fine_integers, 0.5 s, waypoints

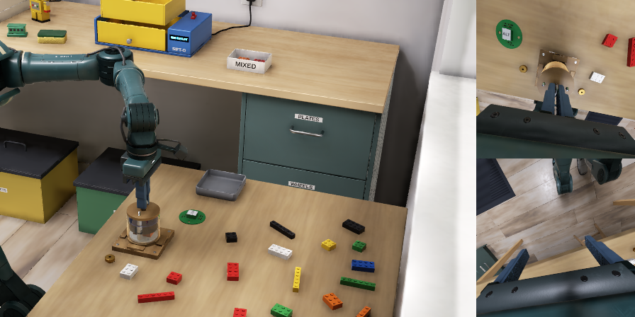R 341 -239 165, 0 0 -100, 0 100 0, 110. L 532 159 110, 0 1 -100, 17 -99 -1, 6. Base. Camera 1274 -1007 946, -36 81 -46, 90 43 5
34126,-23895,16531,6,31408,2,11000,53210,15907,11042,-31213,-2691,13,555,0,0,0

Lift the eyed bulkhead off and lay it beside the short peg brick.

34126,-23893,16530,4,31409,1,11000,52683,12340,14042,-31210,-2684,17,34,-7,10,0
